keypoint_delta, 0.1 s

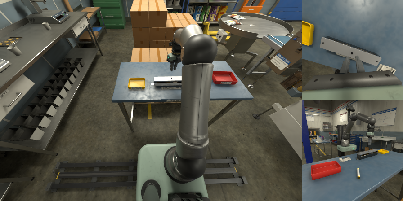R 167 483 640, 0 100 0, 90 0 45, 18. Base. Camera 632, 0 81 58, 100 0 0

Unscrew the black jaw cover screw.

R497501504500500500500500500
